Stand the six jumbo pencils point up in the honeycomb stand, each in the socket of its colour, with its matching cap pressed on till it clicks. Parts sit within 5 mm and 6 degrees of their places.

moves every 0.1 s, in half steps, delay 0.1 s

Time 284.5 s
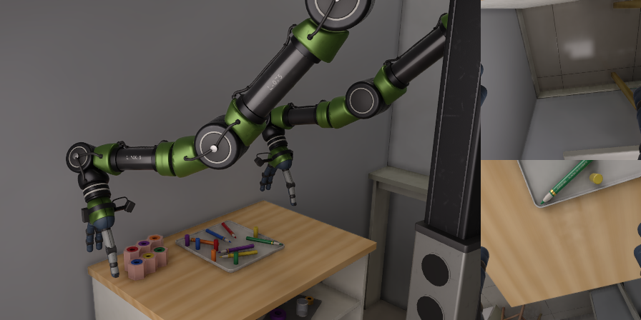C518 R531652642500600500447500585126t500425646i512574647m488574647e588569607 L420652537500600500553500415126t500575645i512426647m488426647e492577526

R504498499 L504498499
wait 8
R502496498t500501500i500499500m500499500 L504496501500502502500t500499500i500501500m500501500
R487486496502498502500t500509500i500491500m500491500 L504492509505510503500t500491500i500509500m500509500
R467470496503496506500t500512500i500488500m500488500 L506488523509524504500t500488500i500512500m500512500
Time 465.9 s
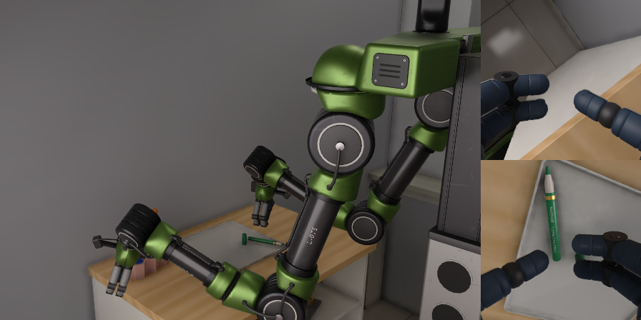C518 R521676637498600501463500407018t500482629i512517631m488517631e588650586 L426670536466593509496489599020t500519630i512482631m488483631e523655495

R519514505
hold
hold
hold
R502514500502500498500
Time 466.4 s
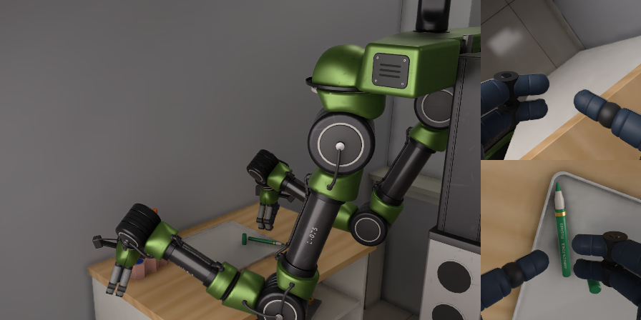C518 R524678638500600500461500408018t500482629i512517631m488517631e590651586 L426670536466593509496489599020t500519630i512482631m488483631e523655495

R502528500506500497500
R502546500
R502552500
R502548500
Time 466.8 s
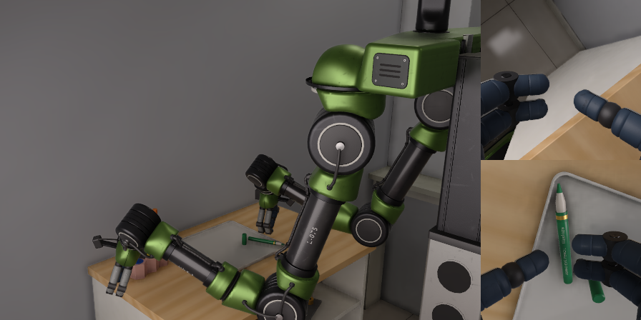C518 R524682638501600502461503408018t500482629i512517631m488517631e591651585 L426670536466593509496489599020t500519630i512482631m488483631e523655495

R502538500
R502524500
R502516500
hold
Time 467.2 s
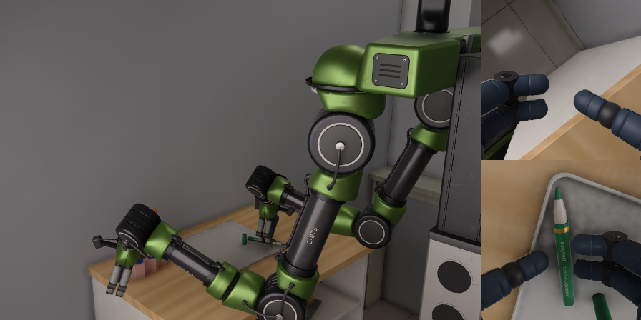C518 R524690638501600502461503408018t500482629i512517631m488517631e593652584 L426670536466593509496489599020t500519630i512482631m488483631e523655495

hold
R502500498
R499498494
R499498492
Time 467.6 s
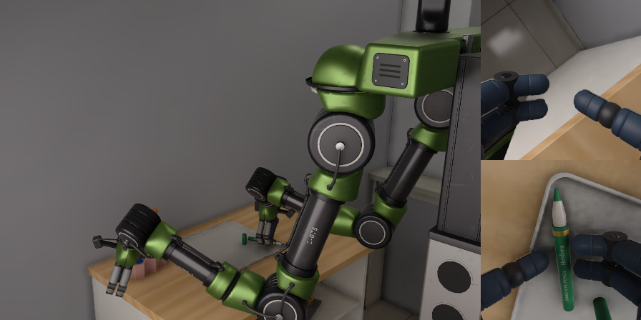C518 R524691638501600502461503408018t500482629i512517631m488517631e593652584 L426670536466593509496489599020t500519630i512482631m488483631e523655495

R499498492
R501502494
R502504498
R502506500
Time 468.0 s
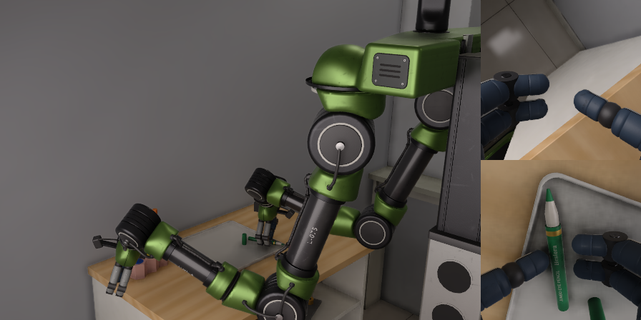C518 R523691637501600503461503408018t500482629i512517631m488517631e593652584 L426670536466593509496489599020t500519630i512482631m488483631e523655495

R502506500
R502508500
R502508500
hold
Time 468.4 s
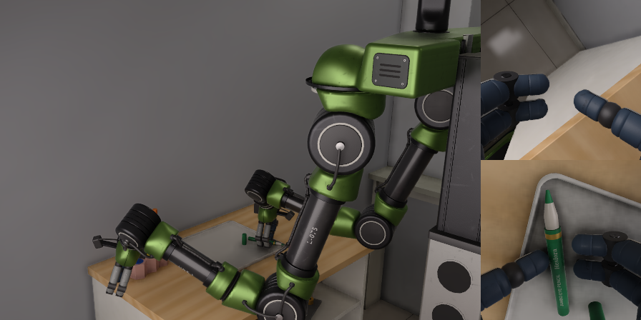C518 R523693637501600503461503408018t500482629i512517631m488517631e593652584 L426670536466593509496489599020t500519630i512482631m488483631e523655495

hold
R502502500t500504500i500496500m500496500
R502504500i500495500m500495500
Rt500505500i500495500m500495500
Rt500504501i500495500m500495500
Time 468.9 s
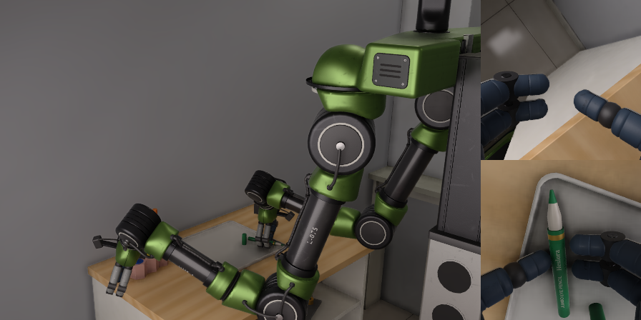C518 R523693637501600503461503408013t500485629i512515631m488515631e593652584 L426670536466593509496489599020t500519630i512482631m488483631e523655495

Rt500502501i500495500m500495500
Rt500500499i500499500m500499500
Rt500502498i500499498m500499498
Rt500503498i500499498m500499498
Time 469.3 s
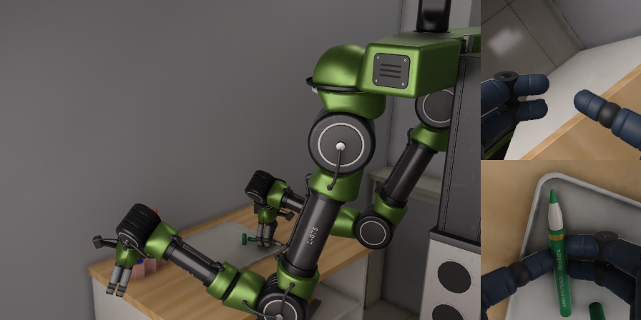C518 R523693637501600503461503408008t500486629i512511631m488511631e593652584 L426670536466593509496489599020t500519630i512482631m488483631e523655495

R504502499t500504499i500498499m500498499
R504498499
R504496499
R502494500
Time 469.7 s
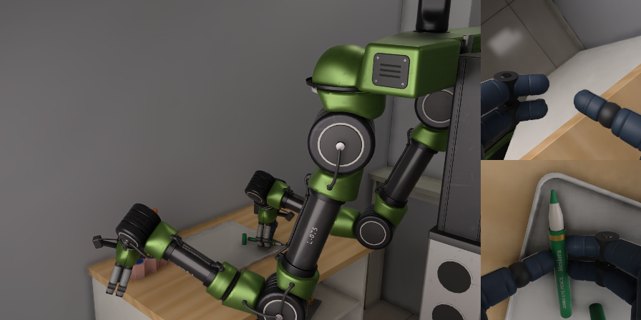C518 R523693637501600503461503408007t500487629i512512630m488512630e593652584 L426670536466593509496489599020t500519630i512482631m488483631e523655495

R502490500
R502486500
R502482500
R502480500
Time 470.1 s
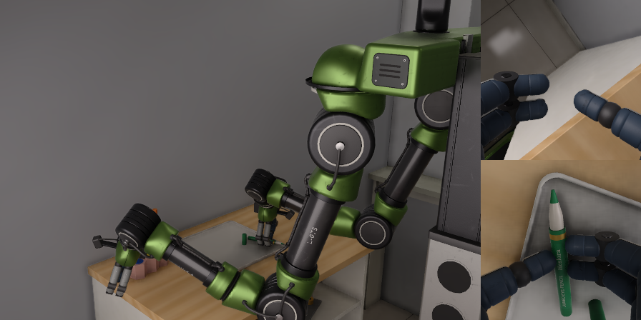C518 R523691637501600503461503408007t500487629i512512630m488512630e593652584 L426670536466593509496489599020t500519630i512482631m488483631e523655495

R500476500
R500468500500500502500
R498448498501500506500
R491432498499502515500
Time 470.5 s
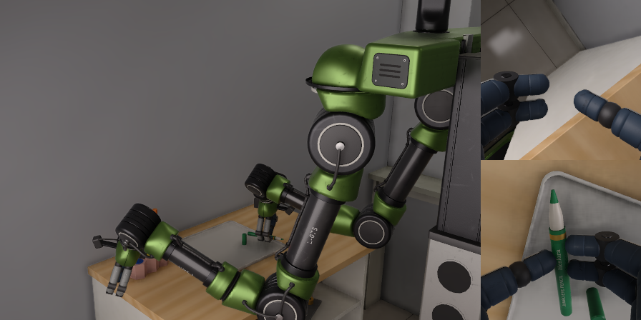C518 R523687637501600503461503408007t500488629i512512630m488512630e592652584 L426670536466593509496489599020t500519630i512482631m488483631e523655495

R472430493497502535500
R451444489493504558500
R431462481486508578500
R421474470478512586500
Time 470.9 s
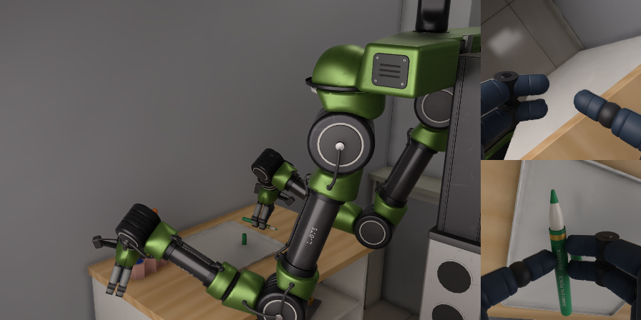C518 R516676636477597500461491409007t500488629i512512630m488512630e593652584 L426671536466593509496489599020t500519630i512482631m488483631e523655495

R414478463470516587500
R410478456461518585500
R412476456452522580500
R414474455445524576500
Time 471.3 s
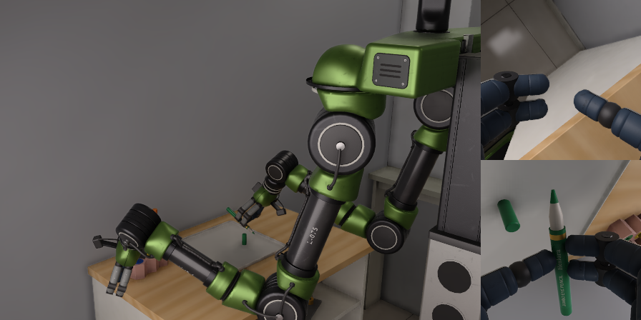C518 R500672629432573489466455417007t500488629i512512630m488512630e601655582 L426670536466593509496489599020t500519630i512482631m488483631e523655495

R421472458438526569500
R423468462433526566500
R429466467430526560500
R431464470427528555500
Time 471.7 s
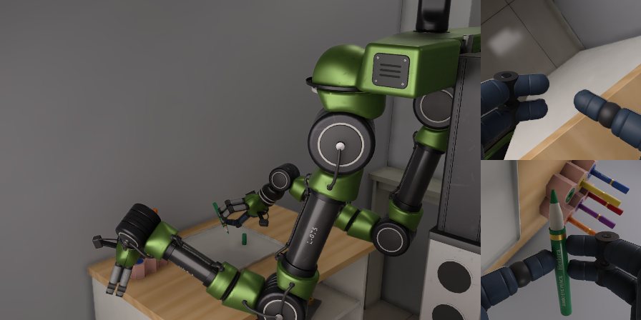C518 R485665621407533482481418446007t500488629i512512630m488511630e605656580 L426670536466593509496489599020t500519630i512482631m488483631e523655495

R434464474421526547500
R436466475419526544500
R439468479416524540500
R441472481415524536500
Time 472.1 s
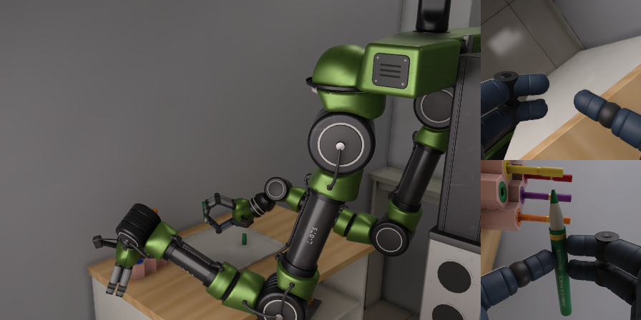C518 R472658617400498490503400491007t500488629i512512630m488511630e604656580 L426670536466593509496489599020t500519630i512482631m488483631e523655495

R444474484414524531500
R444478486413522527500
R445482488411522525500
R445486490411520523500
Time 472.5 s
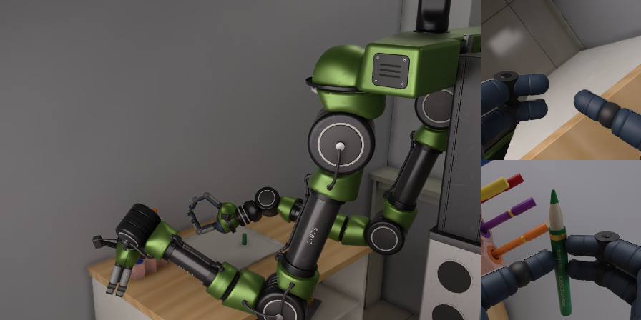C518 R462654615403480511523411540007t500488629i512512630m488511630e600655580 L426670536466593509496489599020t500519630i512482631m488483631e523655495

R447488488410518519500
R447492488410518517500
R446494484409516515500
R447496479411514513500
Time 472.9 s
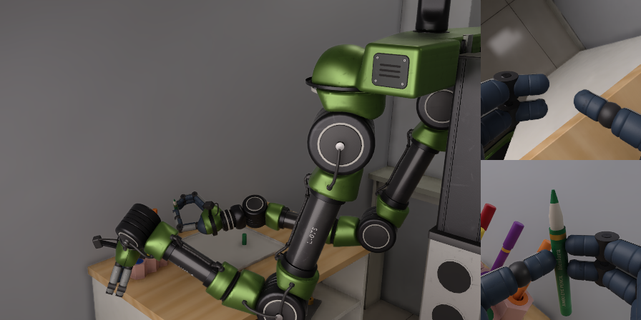C518 R452652613408482534539448576007t500488629i512512630m488511630e593653580 L426670536466593509496489599020t500519630i512482631m488483631e523655495

R451500477416512510500
R457506476424510508500
R470516481448508504500
R486520488470504502500
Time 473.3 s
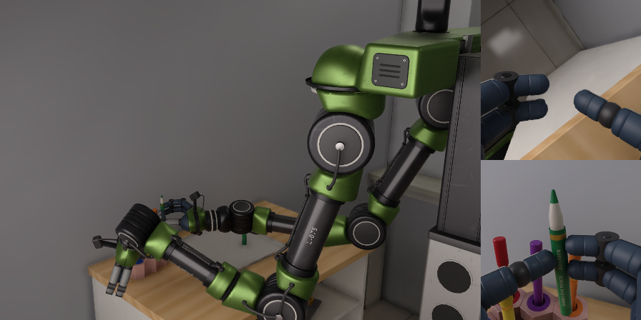C518 R443653610412497547547492588007t500488629i512512630m488511630e586650579 L426671536466593509496489599020t500519630i512482631m488483631e523655495

R497514496
R502506500
hold
hold
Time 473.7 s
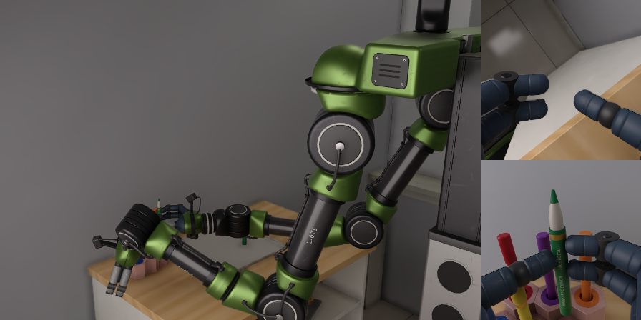C518 R442656609412501548548500588007t500488629i512512630m488511630e584649579 L426670536466593509496489599020t500519630i512482631m488483631e523655495

hold
hold
hold
R504496499
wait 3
R502508500500500502500
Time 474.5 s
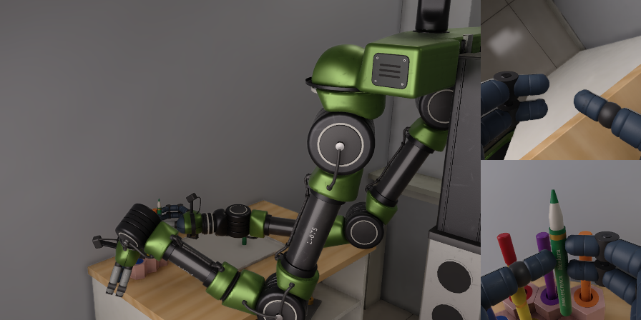C518 R442656609412501548548500588007t500488629i512512630m488511630e584649579 L426670536466593509496489599020t500519630i512482631m488483631e523655495

R502522498
R504540497
R504548497
R504544499
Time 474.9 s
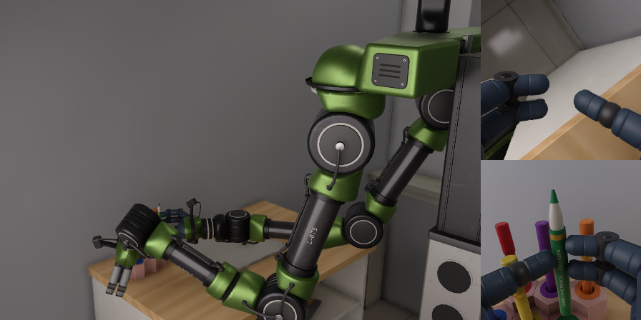C518 R442660609412500548548500588007t500488629i512512630m488511630e583649579 L426670536466593509496489599020t500519630i512482631m488483631e523655495

R502532500
R502522500
R502520500
R504522499
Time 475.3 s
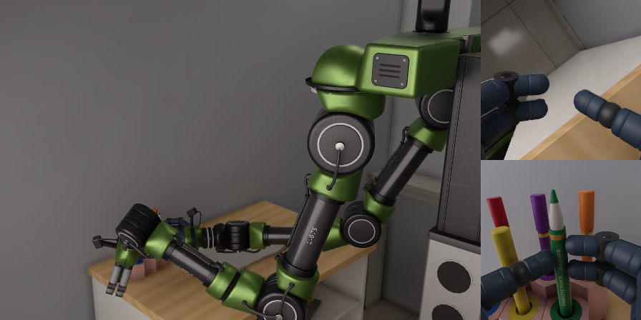C518 R442667608412500548548500588007t500488629i512512630m488511630e582648579 L426670536466593509496489599020t500519630i512482631m488483631e523655495

R504524499
R502526500
R502526500
R502524500
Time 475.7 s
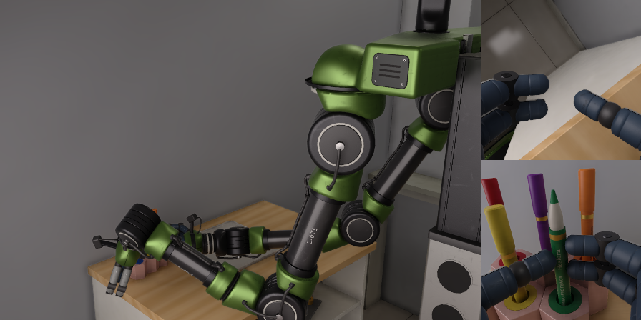C518 R442672608412500548548500588007t500488629i512512630m488511630e580647579 L426670536466593509496489599020t500519630i512482631m488483631e523655495

R504518499
hold
hold
R502498502
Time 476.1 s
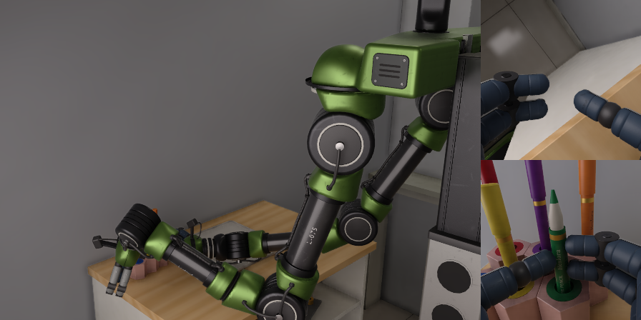C518 R442674608412500548548500588007t500488629i512512630m488511630e580647579 L426670536466593509496489599020t500519630i512482631m488483631e523655495

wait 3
Rt500501500i500499500m500499500
Rt500499500i500501500m500501500
Rt500498500i500502500m500502500
Rt500496500i500504500m500504500
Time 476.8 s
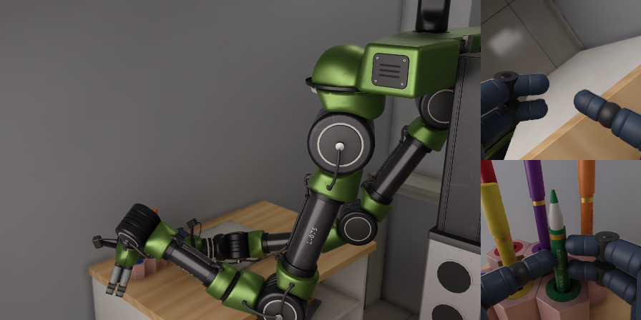C518 R442674608412500548548500588008t500487629i512512631m488512631e580647580 L426670536466593509496489599020t500519630i512482631m488483631e523655495

Rt500496500i500504500m500504500
Ri500504500m500504500
Rt500498500
hold
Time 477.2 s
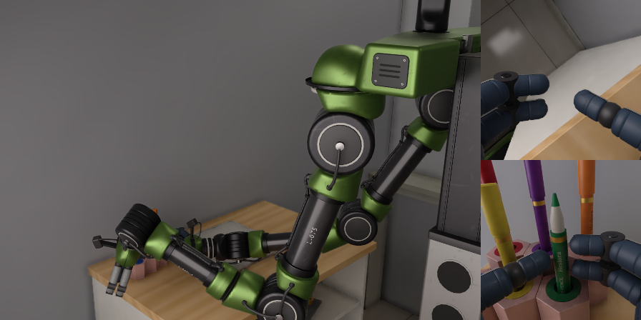C518 R442674608412500548548500588017t500483629i512516631m488516631e580647580 L426670536466593509496489599020t500519630i512482631m488483631e523655495

Rt500499500
hold
hold
hold
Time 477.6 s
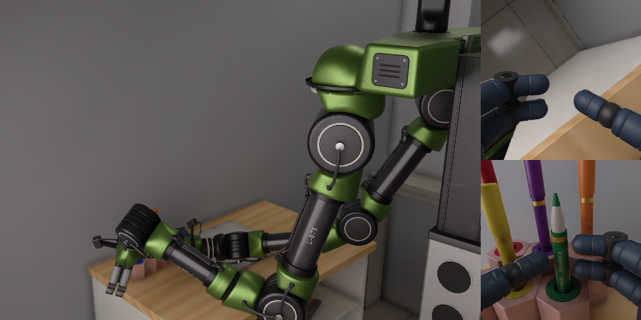C518 R442674608412500548548500588019t500482629i512517631m488517631e580647580 L426670536466593509496489599020t500519630i512482631m488483631e523655495

hold
hold
hold
hold
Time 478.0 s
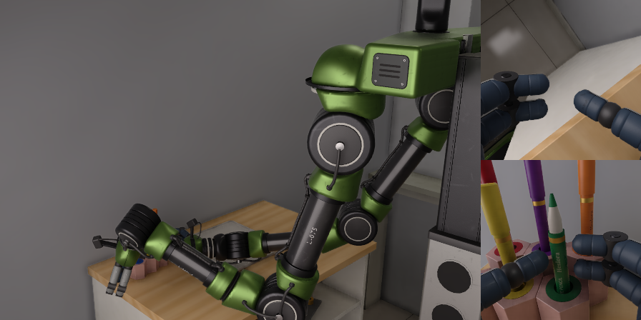C518 R442674608412500548548500588019t500482629i512517631m488517631e580647580 L426670536466593509496489599020t500519630i512482631m488483631e523655495

hold
hold
hold
hold
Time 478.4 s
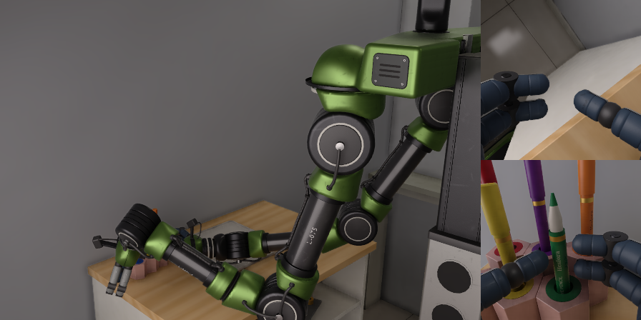C518 R442674608412500548548500588019t500482629i512517631m488517631e580647580 L426670536466593509496489599020t500519630i512482631m488483631e523655495

hold
R511492494
R522484490
R545474491494496499500
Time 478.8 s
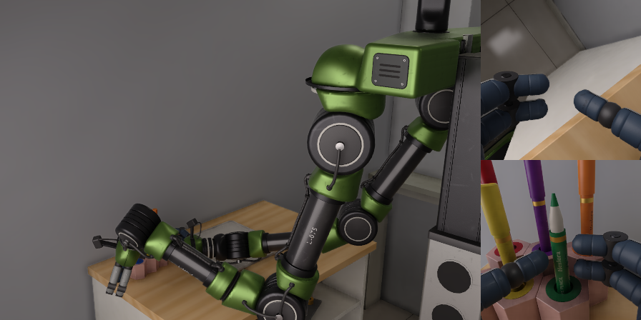C518 R442674608412500548548500588019t500482629i512517631m488517631e580647579 L426671536466593509496489599020t500519630i512482631m488483631e523655495

R565466500485490499500
R583468519473480495500
R590476534461474487500
R594488545454470474500
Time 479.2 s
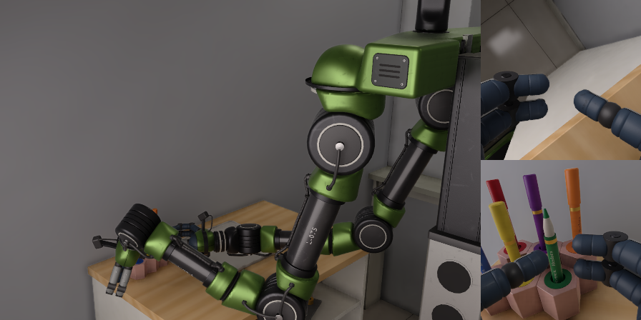C518 R451669608410504543543506590019t500482629i512517631m488517631e592652578 L426670536466593509496489599020t500519630i512482631m488483631e523655495

R595498549454472460500
R597506549457478445500
R599512550459486434500
R601516552461494424500
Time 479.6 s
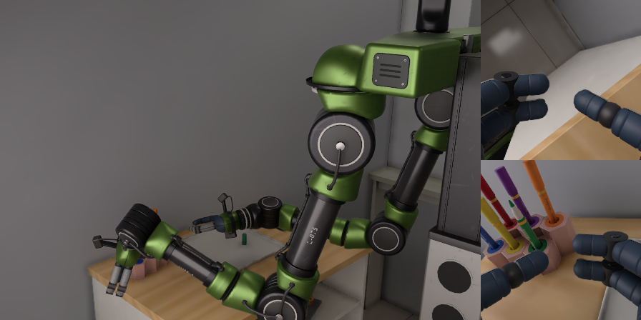C518 R467669615408533523531523592019t500482629i512517631m488517631e601655581 L426670536466593509496489599020t500519630i512482631m488483631e523655495

R600516554464504419500
R596516555467512415500
R590512554469520414500
R585508551472528416500
